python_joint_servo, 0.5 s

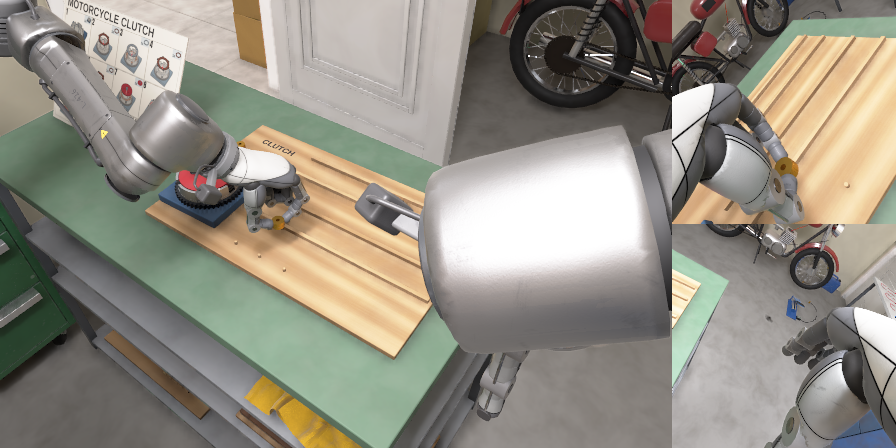R joints 81 93 -56 115 -93 75 -135, 535 -318 305, 0 0 -100, 100 0 0, 104, tips 9 -10 133, 25 112 135, 7 113 135, -11 113 131. L joints 79 60 -92 132 37 -68 93, 581 116 83, 1 0 -100, -98 19 -1, 5, tips 17 -36 122, 18 -66 123, 7 -48 68, -11 -46 60. Torso joints 587. Camera 283 -392 659, 45 55 -71, 76 -65 -2
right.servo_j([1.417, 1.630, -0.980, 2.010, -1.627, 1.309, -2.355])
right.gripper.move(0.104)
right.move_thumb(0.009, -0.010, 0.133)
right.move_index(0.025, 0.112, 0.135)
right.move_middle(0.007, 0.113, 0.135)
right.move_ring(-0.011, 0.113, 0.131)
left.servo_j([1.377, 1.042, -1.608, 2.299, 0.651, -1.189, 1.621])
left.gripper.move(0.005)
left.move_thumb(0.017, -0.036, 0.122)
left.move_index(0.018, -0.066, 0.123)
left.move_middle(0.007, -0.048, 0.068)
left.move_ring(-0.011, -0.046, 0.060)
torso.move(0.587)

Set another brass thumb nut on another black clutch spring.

right.servo_j([1.418, 1.629, -0.980, 2.007, -1.627, 1.311, -2.357])
left.servo_j([1.361, 1.402, -1.615, 2.361, 0.736, -0.947, 1.375])
left.gripper.move(0.000)
left.move_thumb(0.017, -0.043, 0.120)
left.move_index(0.020, -0.060, 0.121)
left.move_ring(-0.011, -0.045, 0.061)
torso.move(0.586)
